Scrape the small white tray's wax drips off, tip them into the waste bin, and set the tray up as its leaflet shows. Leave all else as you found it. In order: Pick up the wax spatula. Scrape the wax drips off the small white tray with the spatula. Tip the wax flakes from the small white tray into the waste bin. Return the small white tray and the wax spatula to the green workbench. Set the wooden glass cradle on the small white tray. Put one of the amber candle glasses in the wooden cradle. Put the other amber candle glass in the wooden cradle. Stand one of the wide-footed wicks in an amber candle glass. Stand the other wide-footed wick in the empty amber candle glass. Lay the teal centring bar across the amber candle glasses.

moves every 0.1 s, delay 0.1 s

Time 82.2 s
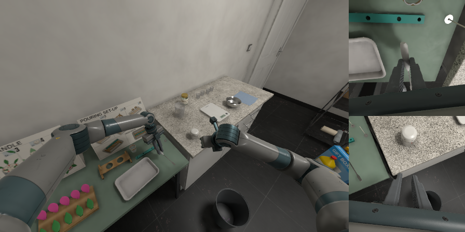C541 R546648356493589545599501513024e626613299 L478682366524595479566500575015e408591320 E494541

hold
L499503498
L498509497
L498517497
L498522498
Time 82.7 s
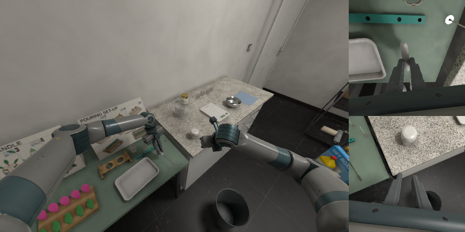C541 R545648356493589545599501513024e626613299 L478684366524595479566500575015e408592320 E494541

L499522499e512511499
L500518499
L500512498
L499507498
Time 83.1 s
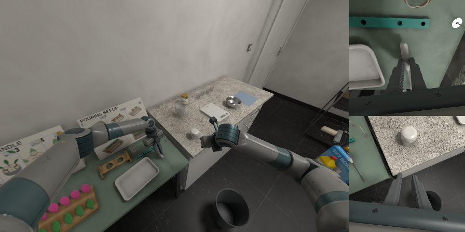C541 R545648356493589545599501513024e626613299 L478692366524595478566500575015e411596319 E494541

hold
L499500499500500500513
hold
L500499499
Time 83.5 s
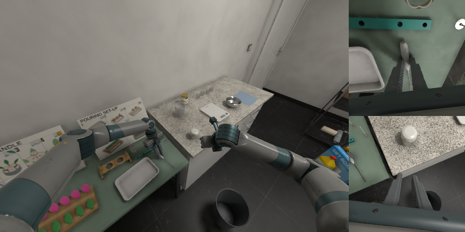C541 R545648356493589545599501513024e626613299 L478694366524595479566500575028e412596319 E494541

hold
hold
hold
L499487499
L499475499
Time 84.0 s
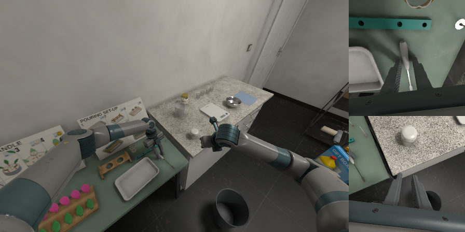C541 R545648356493589545599501513024e626613299 L478693366524595478566500575028e412596319 E494541

L497463499502505501500
L494458498503511503500
L489458498505517504500e492470509
L483461497505519505540
